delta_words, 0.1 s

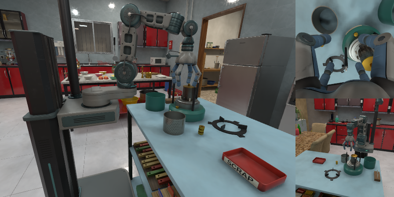R 201 131 754, 0 100 0, 64 0 77, 94, tips 0 -56 157, 56 0 158, 0 57 158, -57 0 158. Base. Camera 374, 1 29 96, 100 -2 0

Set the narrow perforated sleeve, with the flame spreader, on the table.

R right 26 up 22 away 42 tipaway 0 close 9t500503499i497500499m500496499r505500499 B500500500
